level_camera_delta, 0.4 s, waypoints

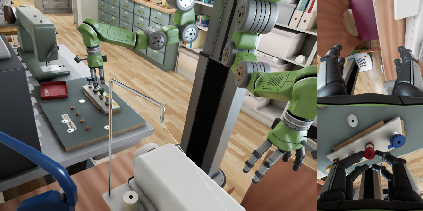R -229 523 1022, 13 99 3, -21 0 98, 22, tips 19 -19 146, 18 18 147, -18 12 145, -18 -12 145. L 366 443 458, 0 100 0, -93 0 -38, 126, tips 18 74 147, 18 -74 147, -18 -74 147, -18 74 147. Base. Camera 625, 6 52 85, 99 -12 0

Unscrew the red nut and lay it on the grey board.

R496500508500439500485t500506498i499491497m500499500r500501500 L500500500 B500500500
